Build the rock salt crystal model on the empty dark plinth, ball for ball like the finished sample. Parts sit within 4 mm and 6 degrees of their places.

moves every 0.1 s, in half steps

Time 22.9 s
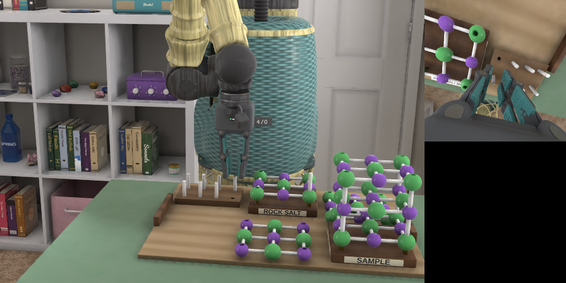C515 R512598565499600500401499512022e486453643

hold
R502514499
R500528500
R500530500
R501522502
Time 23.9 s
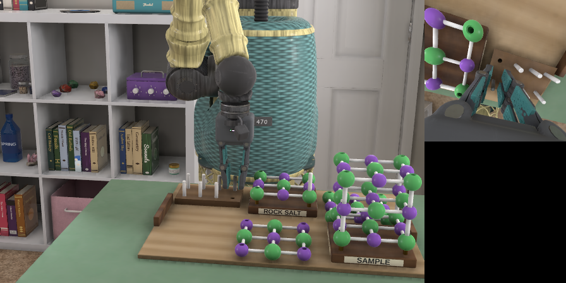C515 R512605565499600500401499512016e487456638

hold
hold
R501498502
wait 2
R500500500
hold
R500498500
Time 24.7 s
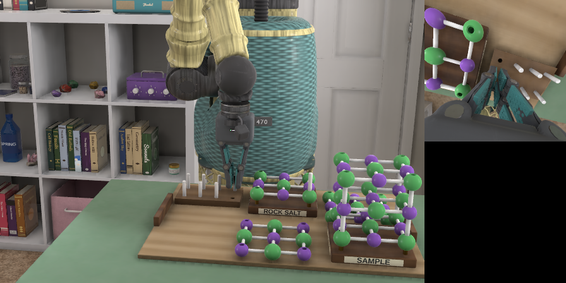C515 R512605565499600500401499512007e487455639

R500484500
R500468500
R503442500
R508422501
R531422501
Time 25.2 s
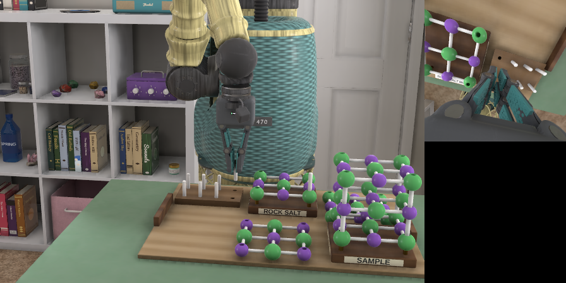C515 R513593565499600500401499512007e485451646

R558438503
R581466500
R594488500
R596500503
R594500502
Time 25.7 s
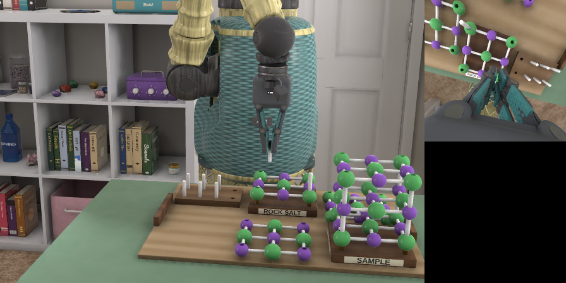C515 R534584566498600501401498512007e498450651

R588498502e543510494
R580502501e523512484
R561512500e505512473
R541520501e503512475
R521522501e506510482
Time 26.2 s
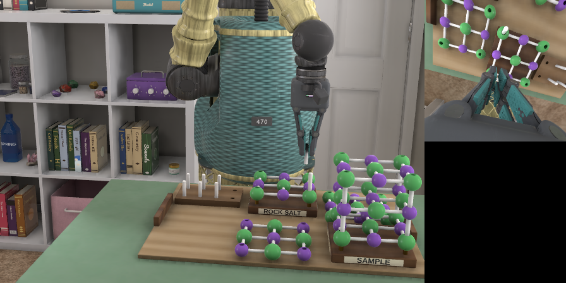C515 R552586566499600500401499512007e505454646

R508518501e505506491
R501510502e502502496
Re499500498
hold
hold
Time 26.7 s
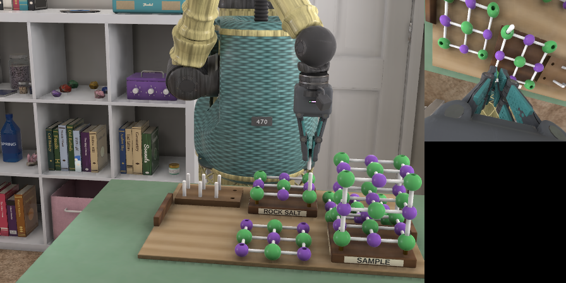C515 R554589566499600500401499512007e506455645

R499504498
R499510498
R500514500
R500516500
R500516500
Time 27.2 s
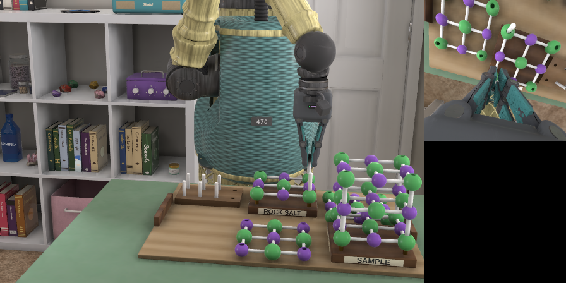C515 R554592566499600500401499512007e507456643

R500516500
R500512500
hold
hold
R500502500498500501515
hold
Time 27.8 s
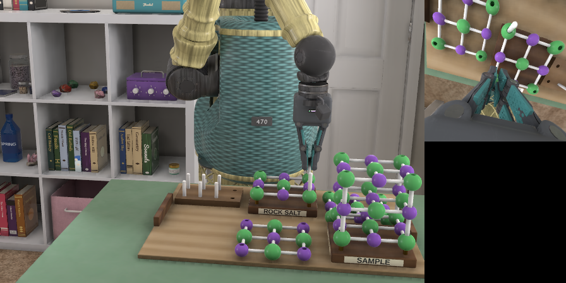C515 R554594566499600500401499512007e508456642

R500502500500500500500
hold
hold
R501498502
hold
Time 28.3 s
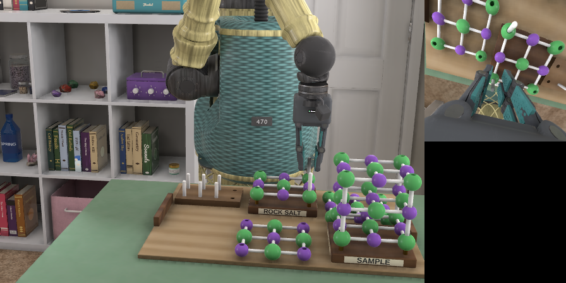C515 R554594566499600500401499512022e508456642

hold
hold
R500482500
R499460498
R487440493
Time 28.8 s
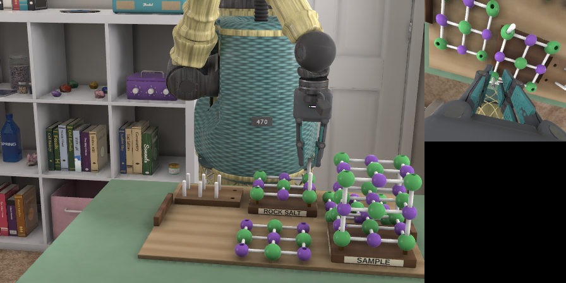C515 R554590566499600500401499512022e507455644

R468438482
R442468465
R419506452
R405528450
R401528458
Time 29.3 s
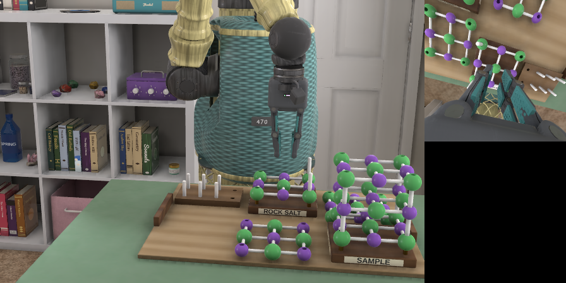C515 R540584558499600500401499512022e495454642

R399524475e439508477
R397526489
R398526499
R404524504
R425526508
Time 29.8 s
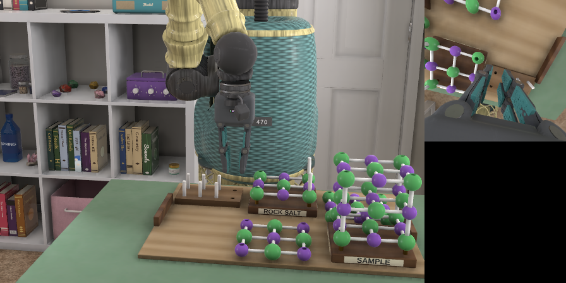C515 R510592553500600500401500512022e478456638

R447530507
R472530504
R490524500
R500512500
hold
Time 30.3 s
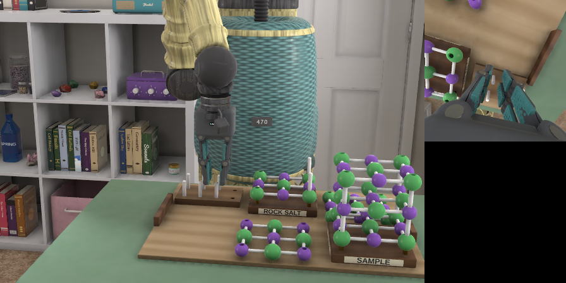C515 R502598554499600500401499512022e475457636

hold
hold
R500516500
R500530500
R500532500
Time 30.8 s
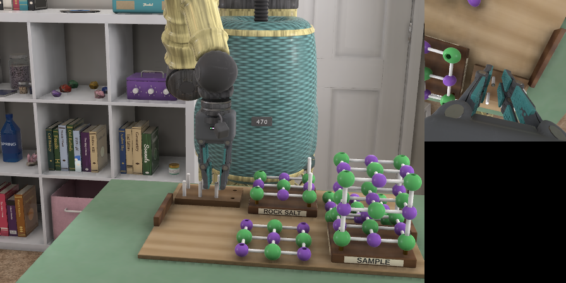C515 R502602554499600500401499512022e476458634

R500522500
R501510502
hold
hold
R498500501500500500478
hold
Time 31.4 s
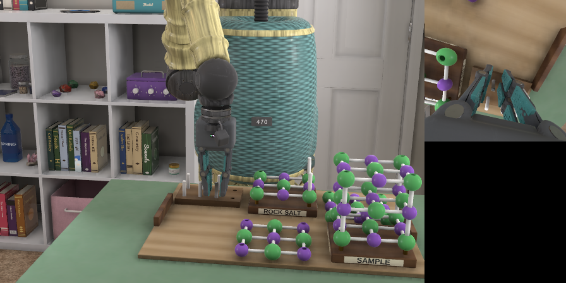C515 R502605554499600500401499512022e476460632

R500500500
hold
hold
hold
hold
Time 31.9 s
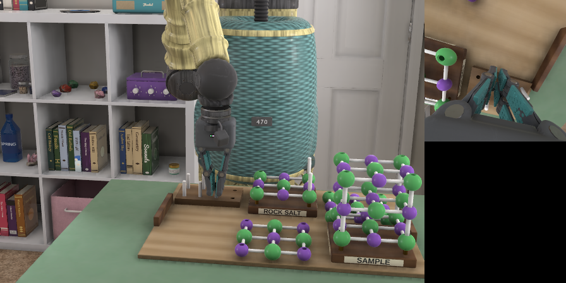C515 R502605554499600500401499512007e476460632

hold
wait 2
R500486500
R500468500
R503444500
R512430496e490478536
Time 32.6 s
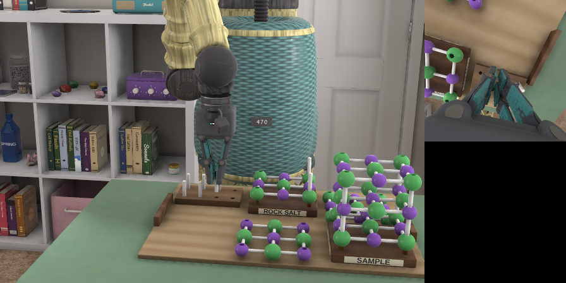C515 R502596554499600500401499512007e475457636

R536442481
R560466466
R570484460
R566490464
R552492472
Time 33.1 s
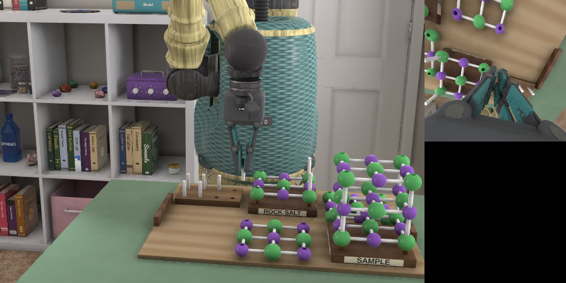C515 R516589546499600501401499512007e483458635

R541494478
R530496484
R520498490
R509504495
R502510499
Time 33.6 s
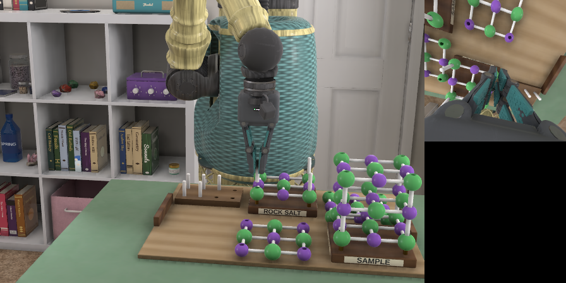C515 R524588542499600500401499512007e487460632

hold
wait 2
R501500502
hold
R500500500
R500502500
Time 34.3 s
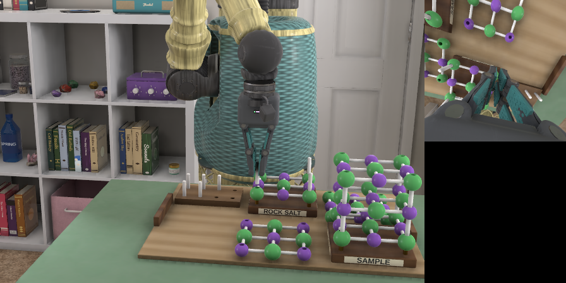C515 R524589542499600500401499512007e487460631

R501506502
R501512502
R501514502
R500516500
R498518501
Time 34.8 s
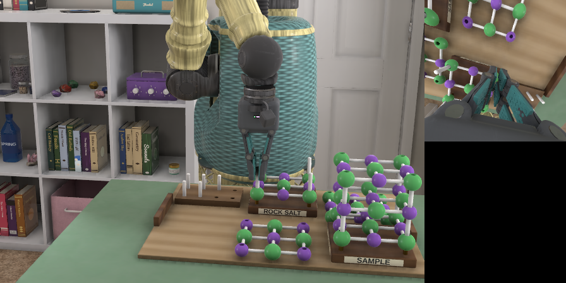C515 R524592542499600500401499512007e488461630

R498516501
hold
hold
R500504500500500500515
hold
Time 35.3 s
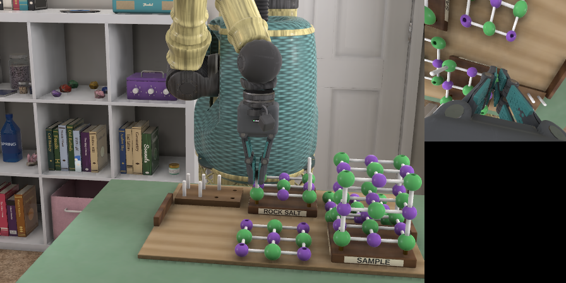C515 R524594542499600500401499512007e488461629

hold
hold
hold
hold
hold
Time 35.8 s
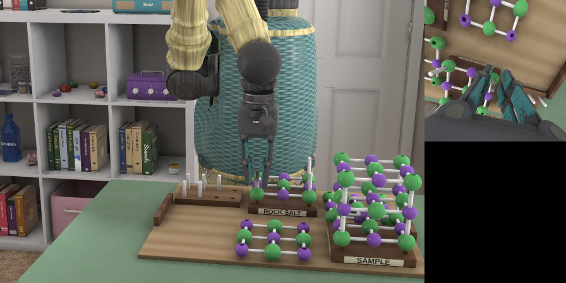C515 R523594542499600500401499512022e488462629

R500484500
R500466500
R498442504
R493434513
R473466537e471474541
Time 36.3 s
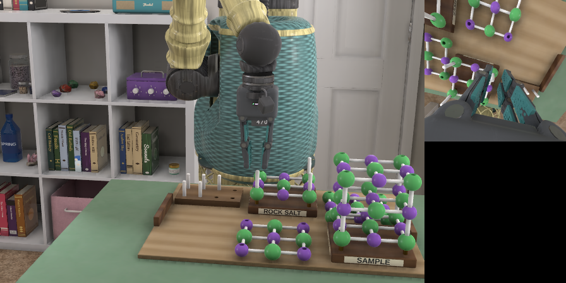C515 R523585543499600500401499512022e486457635

R453510557e464478536
R444532565e465482533
R445534566e468484530
R451534564e473486527
R456532558e476490521
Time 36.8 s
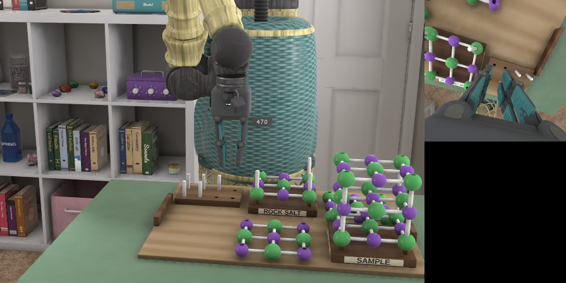C515 R509590560500600500401500512022e477452644

R467534542
R479534525
R490528510
R498520504
R501510502
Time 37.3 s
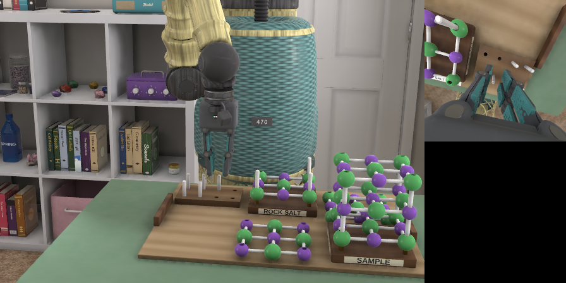C515 R504598566499600500401499512022e475453643

hold
R500500500
hold
R500502500
R500514500
R500528500
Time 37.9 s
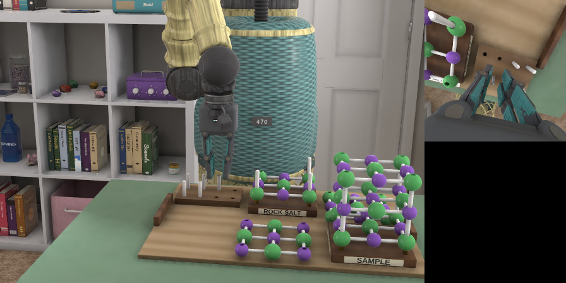C515 R503600567499600500401499512022e476453642

R500530500
R500522500
R501510502
hold
R500500500
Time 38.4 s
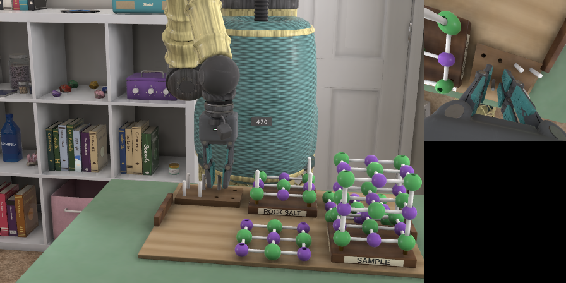C515 R504605566499600500401499512022e477455639

R500500500500498500478
hold
hold
hold
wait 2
R500486500
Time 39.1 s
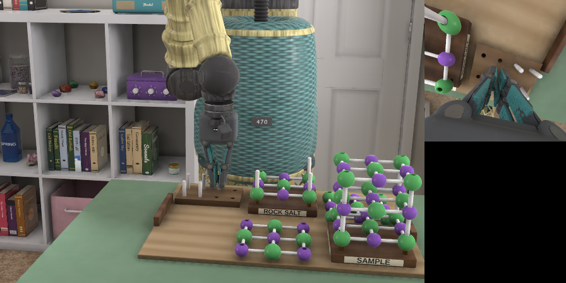C515 R503605566499600500401499512007e477455639

R501468502
R504444502
R511430501
R538440503
R566462509
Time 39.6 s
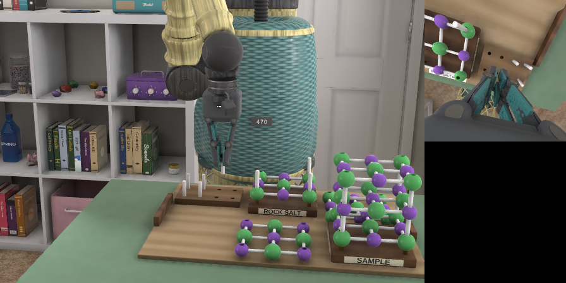C515 R507591567500600500401500512007e477450648

R580480511e543494512
R574484510e539496507
R557488508500502500500e529498505
R545492505e522500503
R531500504e514502499
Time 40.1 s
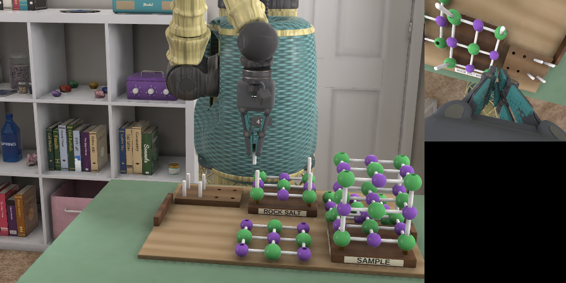C515 R525587569498600500401498513007e487449651

R517506502e508502497
R507510502e503502495
R501512502e502502493
Re502502496
hold
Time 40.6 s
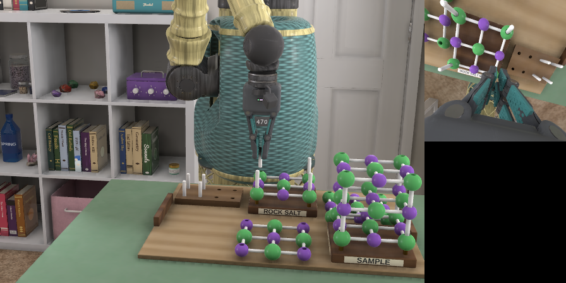C515 R527589570499600500401499513007e489450649

hold
hold
R502504499
R502510499
R500514500
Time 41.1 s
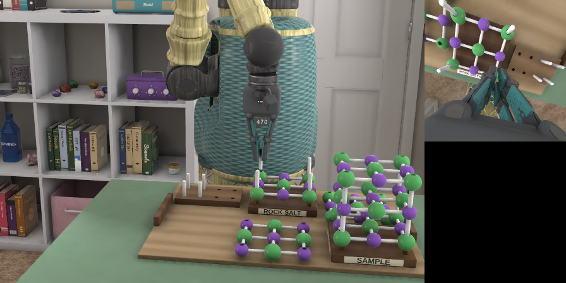C515 R527590570499600500401499512007e489451649

R500516500
R500518500
R500518500
hold
R500502500
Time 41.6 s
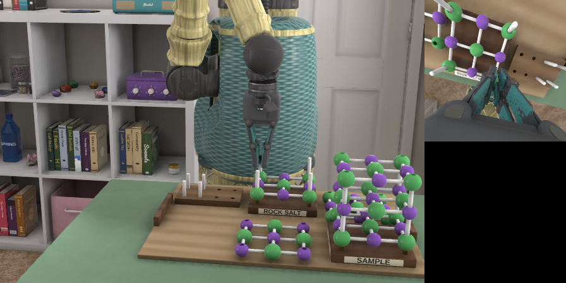C515 R527594570499600500401499512007e490452646

hold
hold
R500502500500500500515
hold
hold
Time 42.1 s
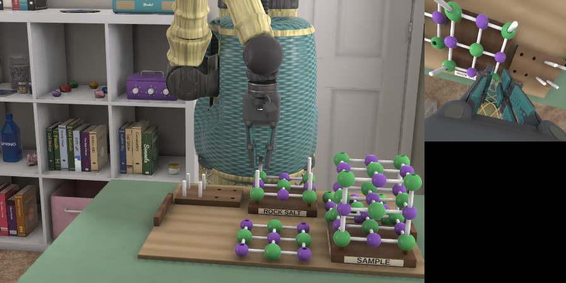C515 R527594570499600500401499512022e490452646

hold
hold
hold
hold
R496500485500500500524
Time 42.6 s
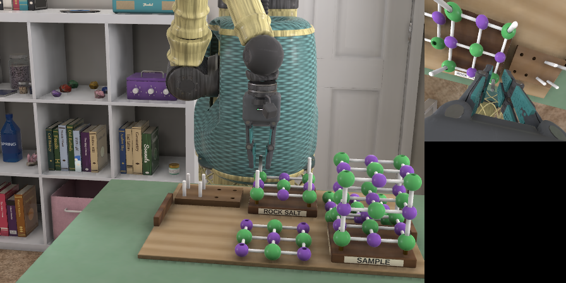C515 R527594569499600500401499512022e490452646

R491500463
R485504436
R479506412
R480506401
R483506398
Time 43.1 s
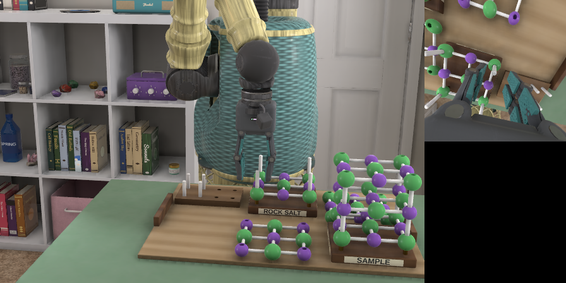C515 R522595548499600501401499512046e488458634

R492504397
R501504398
R513506398
R523506400e513554436
R528504404
